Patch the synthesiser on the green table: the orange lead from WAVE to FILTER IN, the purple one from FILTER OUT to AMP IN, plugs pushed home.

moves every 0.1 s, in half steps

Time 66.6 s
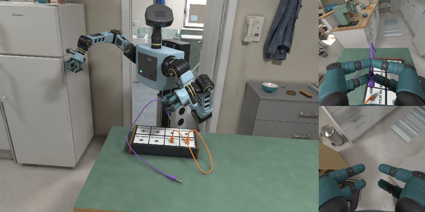C524 R361617625462584461428500570024t519480609i519520609m481520609r481480609e420571713 L505613494412545483490517598000t519505607i519495607m481489607r481511607e562646551

L537520560516502548500e449534617
L546536560516502548500e455518631
L549554557515500544500e455506631
L543568547513500537500e467494618
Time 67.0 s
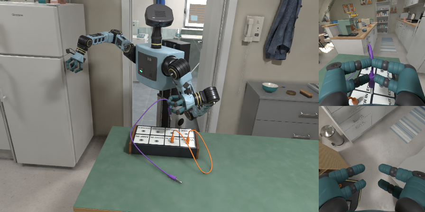C524 R361617625462584461428500570024t519480609i519520609m481520609r481480609e420571713 L510616503404524486487507599000t519505607i519495607m481489607r481511608e554651572

L534576534509500527500e476488593
L521572520e487488563
L514560510504502507500e497488541
L507538504e504490522
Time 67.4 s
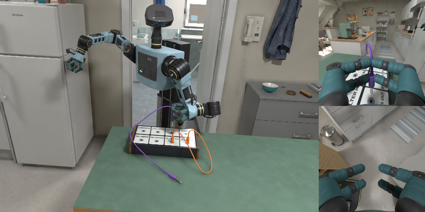C524 R361617626462584461428500570024t519480609i519520609m481520609r481480609e420571713 L516628508401510487487500599000t519505607i519495607m481489607r481511608e551649585

L504520501e507494510
L502508501500500500500
hold
hold
